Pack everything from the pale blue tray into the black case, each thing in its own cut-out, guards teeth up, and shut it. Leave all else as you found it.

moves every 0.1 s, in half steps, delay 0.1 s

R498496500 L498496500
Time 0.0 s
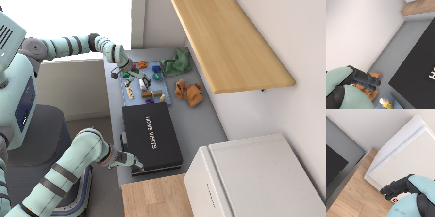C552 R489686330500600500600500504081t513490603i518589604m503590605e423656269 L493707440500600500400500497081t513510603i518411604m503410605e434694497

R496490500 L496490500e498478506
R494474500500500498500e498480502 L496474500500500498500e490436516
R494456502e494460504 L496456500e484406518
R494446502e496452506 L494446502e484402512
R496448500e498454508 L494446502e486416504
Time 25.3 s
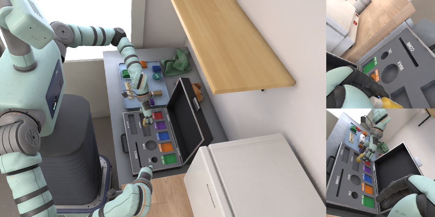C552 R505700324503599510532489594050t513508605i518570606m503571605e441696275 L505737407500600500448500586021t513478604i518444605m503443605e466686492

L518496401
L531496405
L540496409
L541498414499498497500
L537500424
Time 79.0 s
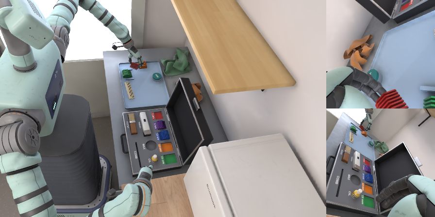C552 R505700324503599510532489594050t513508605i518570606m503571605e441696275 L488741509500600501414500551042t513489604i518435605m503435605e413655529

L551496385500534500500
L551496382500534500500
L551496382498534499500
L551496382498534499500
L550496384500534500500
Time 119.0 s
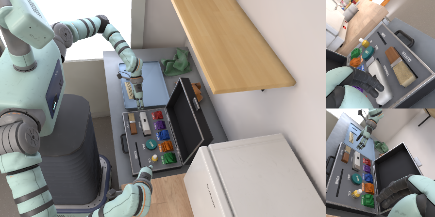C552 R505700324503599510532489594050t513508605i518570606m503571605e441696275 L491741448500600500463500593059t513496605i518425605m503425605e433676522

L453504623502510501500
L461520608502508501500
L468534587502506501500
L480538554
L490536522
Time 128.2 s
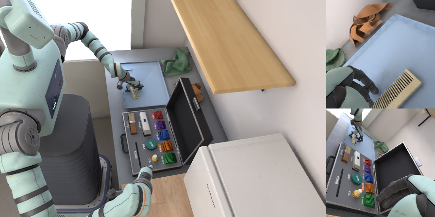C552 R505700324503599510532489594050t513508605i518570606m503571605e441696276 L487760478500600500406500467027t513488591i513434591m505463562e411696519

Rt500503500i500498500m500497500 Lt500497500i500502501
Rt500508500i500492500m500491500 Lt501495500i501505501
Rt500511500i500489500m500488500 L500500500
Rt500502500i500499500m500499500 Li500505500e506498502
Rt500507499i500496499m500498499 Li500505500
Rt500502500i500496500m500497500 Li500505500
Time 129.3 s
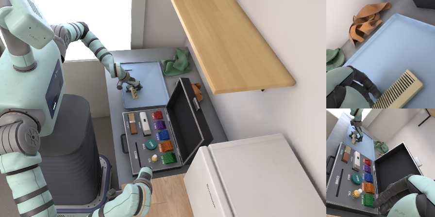C552 R505700324503599510532489594024t513522604i518557605m504559605e441696275 L487760478500600500406500467018t513484590i514442591m505463562e412696520

Ri500502500 L497490501i500504500m500500497
L498482499m500500497
L500478500t500497499i501505498
L499478502t499498499m500500497
L497468501501502498500
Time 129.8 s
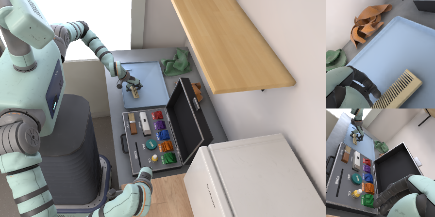C552 R505700324503599510532489594025t513520604i518558605m504559605e441696275 L487758478500600499406500467017t514482591i514442592m505463557e412694520

L498454499501504498500
L501430498502510497500
R498498503500498500500 L503408495503516492500
R497498519506494499500 L506400477501518491500e518438520
R498498539513492499500 L509402458500522490500
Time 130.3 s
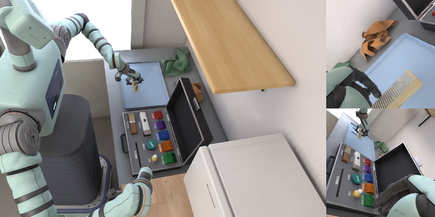C552 R505700324503599510531489594026t513520604i518559605m504559605e441696276 L488742477504600501404504474017t514482591i515442592m506463555e413684525

R499500562520488499500 L510428456496532485500
R501502580526482498500e525540548 L510460461489544481500i500505498m500499499
R500502589528480497500e527546560 L506474448486550478500
R498502593530480499500e525544563 L503478435484552477500
R499502594530480499500e523542569 L503480420482552476500
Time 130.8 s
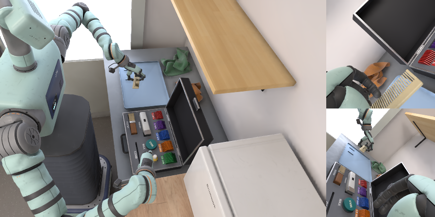C552 R506701343501595530518470594026t513520604i518559605m504559605e447705286 L491725465518598492402518507017t514482591i514442592m505462555e414674527

R501504592530480499500e521540572 L503480410482552476500
R501504592530480499500e519536576 L501482406482552476500
R501504592530480499500e517532579 L501482406482552476500
R499504591531480497500e516528581 L499482405482554476500
R499504591531480497500e514524582 L496482406482554476500
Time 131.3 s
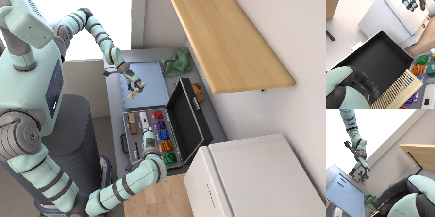C552 R506702373493581558498442581026t513520604i518559605m504559605e453716311 L492719437528588463426545550017t514482591i514442591m505462554e422680524

R500504589528480497500e514516582 L499482408482552476500
R500502582526482498500 L502482407484552477500
R499502562520488499500e512500547 L504482411484550477500
R500502539513492499500e509496518 L504482418485546480500
R499498516507496500500e507496504 L502486436490536486500
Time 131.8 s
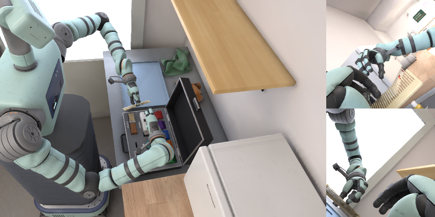C552 R506704395483566573485425564026t513520604i518559605m504559605e457718326 L493714412522575437468566568017t514482591i514442591m505462554e447676515

L500492457495524489500
L497494479497512493500
hold
L497498501
hold
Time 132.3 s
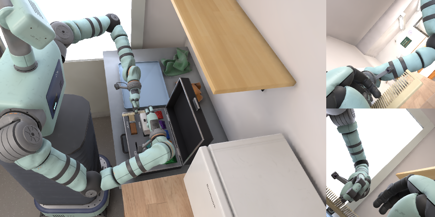C552 R506704397482565574484424563026t513520604i518559605m504559605e457718326 L493713404517571431483571569017t514482591i514442591m505462554e454674512

hold
hold
L498496496
R498496496 L498496496
hold
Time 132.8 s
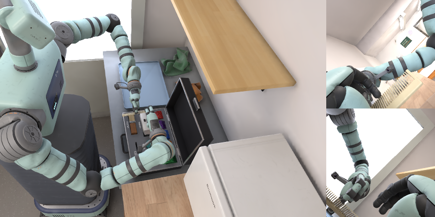C552 R506704397482565574484424563026t513520604i518559605m504559605e457718326 L493713404517571431483571569017t514482591i514442591m505462554e454674511

R498498499 L498498499
hold
hold
R496502509499498497500t500505500i500496500m500495500 Lt498498499
R493510522499494494500e507494504
R492516526498494496500t500505500i500496500m500495500e508492498
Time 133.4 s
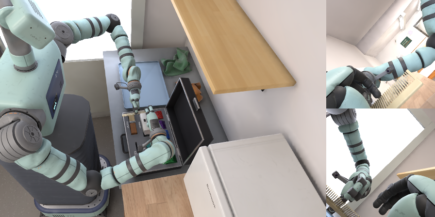C552 R506705398482565574483424563022t513522604i518557605m504557605e457718326 L493713404517571431483571569017t514482591i514442592m505462554e454674511

R490516525497498498500t500504500i500496500m500495500e504496505
R491514520t500504500i500496500m500495500e500500507
R493512517t500504500i500496500m500495500e501500506
R496508509t500504500i500495500m500494500
R497500501t500504500i500495500m500494500
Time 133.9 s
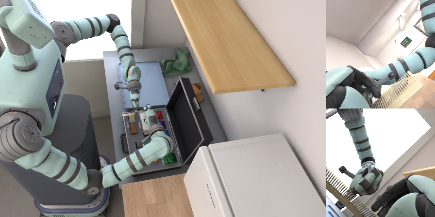C552 R504709404481567572480425564009t513528604i518551605m504549606e458717327 L493713404517571431483571569017t513481591i514442592m505462554e454674511

Rt500504500i500495500m500494500
Rt500504500i500495500
Rt500505500i500495500m500499499
Rt500503499i500499499m500498499
Rt500506497i500497498m500496498
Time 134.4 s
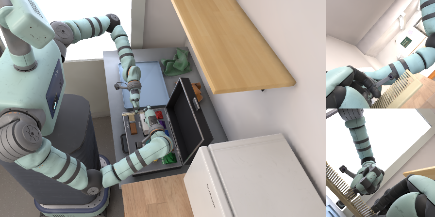C552 R504709404481567572480425564000t513532605i518545606m503545606e458718327 L493713404517571431483571569017t513481591i514442592m505462554e454674511

Rt500508497i500496498m500495498
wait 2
Lt500499499i501503499
Lt499500500i500501500
Lt500501500i500499500
Lt500502500i500498500
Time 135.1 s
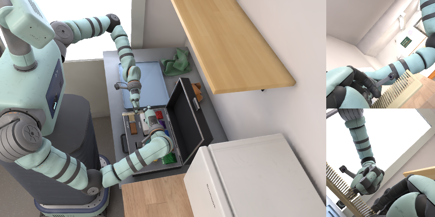C552 R504709404481567572480425564000t513533604i518544605m503544606e458718327 L493713404517571431483571569017t513481591i514441592m505462554e454674511

Lt500503500i500497500
Lt500504500i500496500
Lt498507500i499492500m500501503
Lm500501504
Lt500504500m500500505
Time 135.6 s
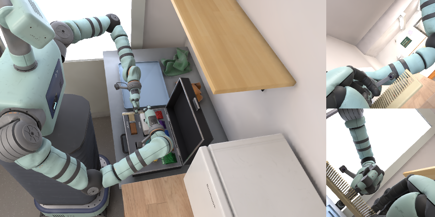C552 R504709404481567572480425564000t513533604i518544605m503543606e458718327 L493713404517571431483571569026t511487591i514435592m505463556e454674511

Lt502501500m500500505
L497490505
L493478517t501500500
L489468531m500500501
L485460548
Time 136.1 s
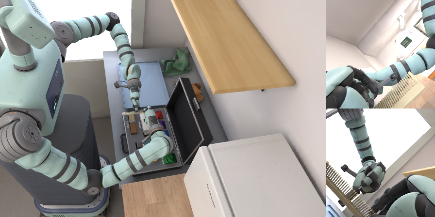C552 R504709404481566572480425564000t513533604i518544605m503543606e458718327 L493711406517571431483571569030t513490591i513432592m505463561e453672513

R496500495497504501500 L481466564503500502500
R495504487493512503500 L475480580511500502500
R495508475487524508500 L472496587517502504500
R495512465481538514500 L470510591518502505500
R492516458478544514500t501508497i499496498 L470518591518500505500
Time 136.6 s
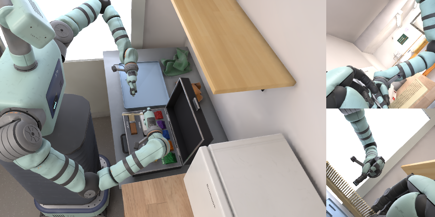C552 R504711401488571569493430571000t513533604i518544605m503543606e451721321 L487705428515577438482564575030t513490591i513432592m505463562e437650523

R491518456477546516500 L469520592518500505500
R493520457474548516500e453516463 L470520591518502505500
R493520457474550516500e457514471 L473520586518502505500
R496520456476550518500e463510473 L478516572515500506500
R496520456476548518500e470506480 L484510552511500502500
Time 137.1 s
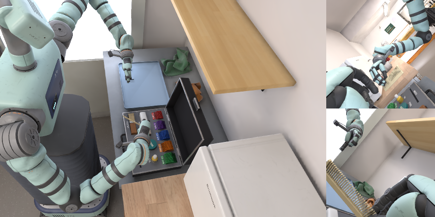C552 R503718388504585552539451578000t513533604i518545605m503543606e439725311 L479711453512586451479551584030t513490591i513432592m505463562e422641526

R496518456474548516500e476504489 L490506529507502500500
R496520456474548516500e482504495
R495520458474548516500e489506502 L497498501502500501500
R496520459474548516500e496506509
R497518464474548516500e504504519
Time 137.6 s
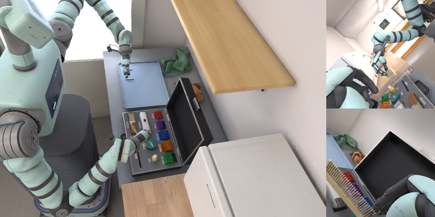C552 R502725376508596526578478559000t513533604i518545605m503543606e434727310 L477713459511588454479547586030t513490591i513432592m505463562e420640526

R499516473474548516500e511506534
R498518477478540514500e508506534
R497526479485528512500e497506519
R497536479491516506500e486506500
R496546481496506502500e478504483
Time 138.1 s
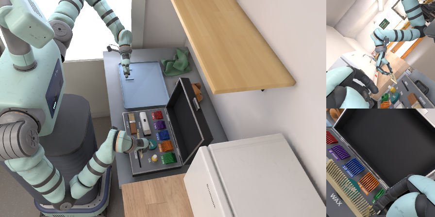C552 R502731368501600507595497531000t513533604i518545605m503543606e434728316 L477713459511588454479547586030t513490591i513432592m505463562e420640526

R497546486
R498538492
R498526496
R497510501
hold
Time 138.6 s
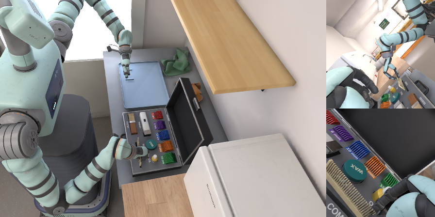C552 R502742365500600505596498528000t513533604i518545605m503543606e429729312 L477713459511588454479547586030t513490591i513432592m505463562e420640526

hold
hold
R498502496502494497500
R498506496504490493500
R498506496504488491500
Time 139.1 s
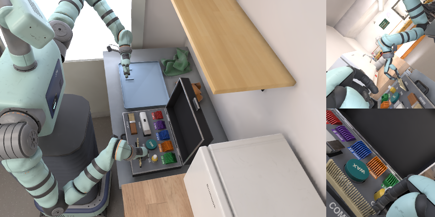C552 R502743365503600507595495532000t513533604i518545605m503543606e427728309 L477713459511588454479547586030t513490591i513432592m505463562e420640526

R498506496503490492500
R499502497502494497500
hold
hold
hold
R497502498
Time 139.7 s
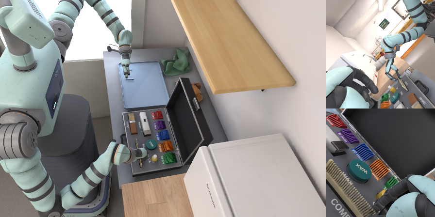C552 R502744365505600508593492537000t513533604i518545605m503543606e426728307 L477713459511588454479547586030t513490591i513432592m505463562e420640526

R496506499
R497508498t499508498m501496498
R498510499
R498512499
R498514499
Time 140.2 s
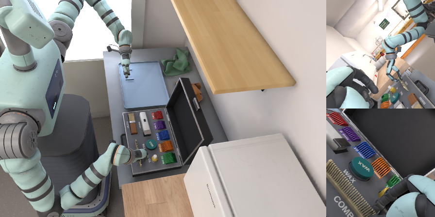C552 R502747365506600508593492537000t513533605i518545605m504543606e425728307 L477713459511588454479547586030t513490591i513432592m505463562e420640526

R498508499
hold
hold
Rt500504498i500498499m500498499 L499498497
Rt501500500i500499500m500499500
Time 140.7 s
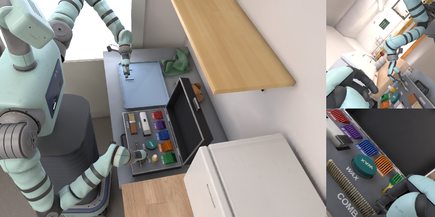C552 R502749365506600508593492536000t513533605i518545605m504543606e424728306 L477713459511588454479547586030t513490591i513432592m505463562e420640526

Rt500499500i500501500m500501500
Rt500498500i500502500m500502500
Rt500498500i500503500m500503500
Rt500497500i500503500m500503500
Rt500492500i500509500m500510500
Rm500510500
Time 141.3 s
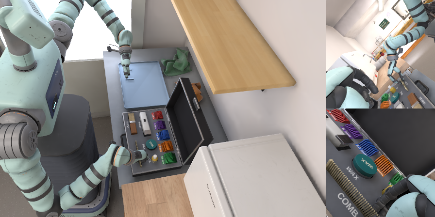C552 R502749365505600508593492537005t513529605i518548605m504547606e424728307 L477713459511588454479547586030t513490591i513432592m505463562e420641526

hold
hold
hold
hold
R498486499
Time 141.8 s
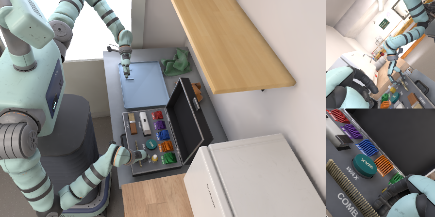C552 R502749365505600508593492536020t513523605i518556605m504556606e424728307 L477713459511588454479547586030t513490591i513432592m505463562e420640526

R498468499
R503446502
R510426509
R524414521499502497500
R537414535501502496500
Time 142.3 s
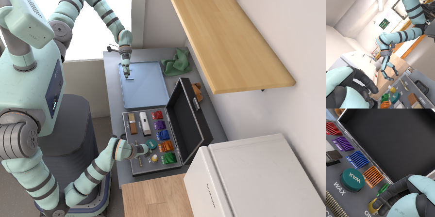C552 R504735367506599508593491536020t513523605i518556605m504556606e430727308 L477713459511588454479547586030t513490591i513432592m505463562e420641526

R546418543501502496500
R548420547498502496500
R548420547498502496500
R548420547501502496500
R546420546501502496500e581440533
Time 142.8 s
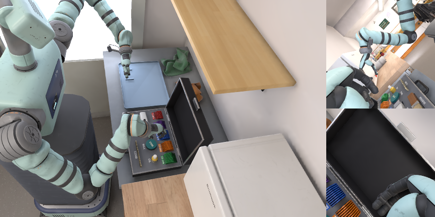C552 R519711381510599507593488534020t513523605i518556605m504556606e457718327 L478713459511588454479547586030t513490591i513432592m505463562e420640526

R547420544499502494500e579432527
R549420545500502493500e574426526
R548420547502502494500e568420524
R550422544501502496500e555422533
R553430543500504493500e545424537
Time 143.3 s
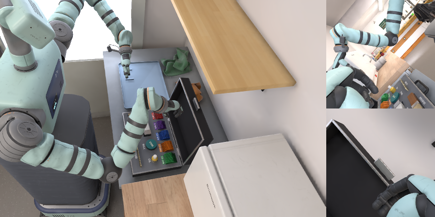C552 R533690395514599506593485533020t513523605i518556605m504556606e477697335 L478713459511588454479547586030t513490591i513432592m505463562e420640526

R557444541e541422521
R560460533e535428516
R564476526e523442523
R569492523e515448524
R561502517e513450516
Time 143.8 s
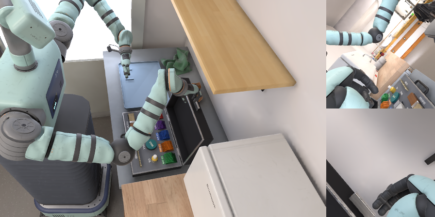C552 R551681405515599506594484531020t513523605i518556605m504556606e485678342 L477713459511588454479547586030t513490591i513432592m505463562e420640526

R545506511e509462508
R527506503
R509502497
hold
R498498496
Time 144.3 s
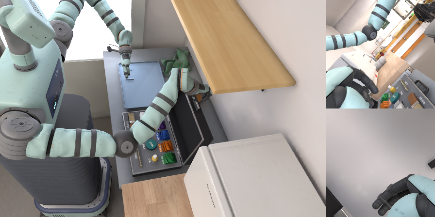C552 R558682407516599506593483531020t513523605i518556605m504556606e486672344 L477713459511588454479547586030t513490591i513432592m505463562e420640526

hold
R497508498
R492524497
R491534496
R491536496
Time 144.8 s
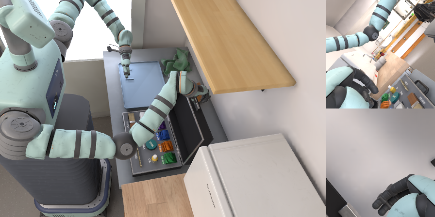C552 R558687407516598506593483531020t513523605i518556605m504556606e486676343 L477713459511588454479547586030t513490591i513432592m505463562e420640526

R483526493501498496500
R470504491503494492500
R453492488505492489500
R432490483506490485500i500498500m499499499
R414494478507488483500
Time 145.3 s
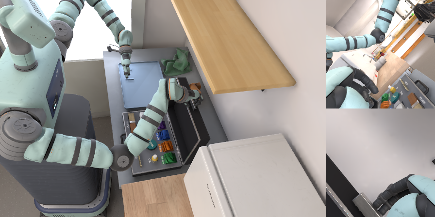C552 R548689404525596510589473536021t513523605i518557605m504556606e482687334 L478713459511588454479547586030t513490591i513432592m505463562e420640526

R403500476507486483500
R403508476510484482500i500497500e462556438
R412514477510482482500
R422518479511478481500
R430520482512476482500
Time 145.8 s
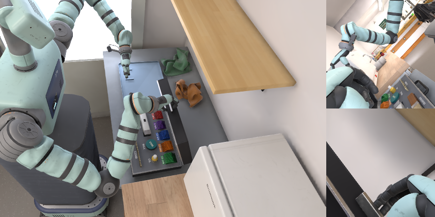C552 R524692399540588524575453546020t513523605i518555606m503555605e470703316 L477713459511588454479547586030t513490591i513432592m505463562e420640526

R436522484514474483500
R439526483515474481500
R442528482514476483500i500501500
R446528483515476486500
R456526487513480487500
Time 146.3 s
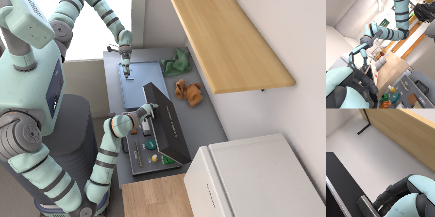C552 R508699395546576545554435554020t513523605i518555605m503555605e452712299 L477713459511588454479547586030t513490591i513432592m505463562e420640526

R471520490511486491500
R483512493506492494500
hold
hold
Rt499501500
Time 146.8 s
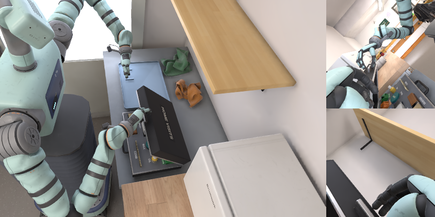C552 R503702394546572552547430554020t513522605i518555605m503555605e446713295 L477713459511588454479547586030t513490591i513432592m505463562e420641526

hold
R492502497501496498500t499495500i500506500m500506501
R485512494504490498500t499488499i500511500m500511500
R472524491508484496500t500483499i500515500m500516500
R462536489513476492500
R456546487514474490500t500492500
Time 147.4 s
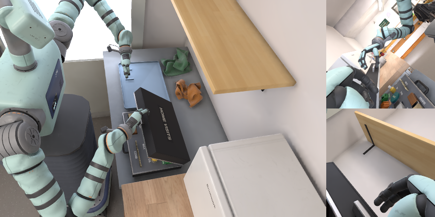C552 R499707393543568559540427555045t513510604i518567606m503568605e440711288 L477713459511588454479547586030t513490591i513432592m505463562e420641526

R456552487513474492500
R459560489513478495500
R463566490511482495500t499501500
R468564493508484496500t499502500
R476558496506490499500t499503500
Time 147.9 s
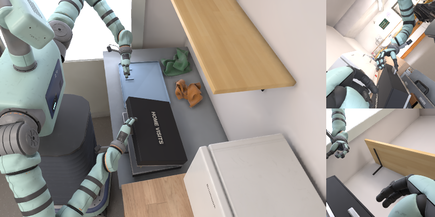C552 R488723391534557575523418552055t513504604i518571606m503572605e434709282 L477713459511588454479547586030t513490591i513432592m505463562e420641526

R484550499503494499500
R488546499t499503500
R493542500500498500500t499504500
R496540499
R497536501
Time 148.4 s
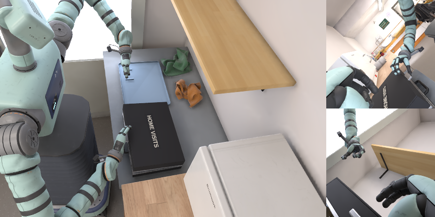C552 R484736391531555577521417551054t513505604i518571606m503572605e433711284 L477713459511588454479547586030t513490591i513432592m505463562e420641526

R499532502498498499500t499503501
R497526501t501500500
R498524499t501499500
R498520499m501498500
R500512500i500496500m501496500
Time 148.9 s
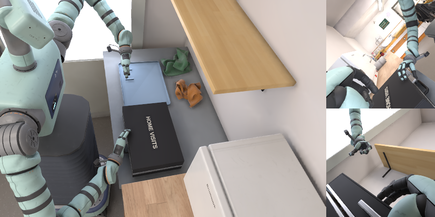C552 R484745391530555578519416551054t513508604i518575605m503575605e432714287 L477713459511588454479547586030t513490591i513432592m505463562e420641526

Ri500495500
Ri500493500m500493501
Ri499492500m500492501
R500498500t500493500i499498501m500499501
R498486492i499499501
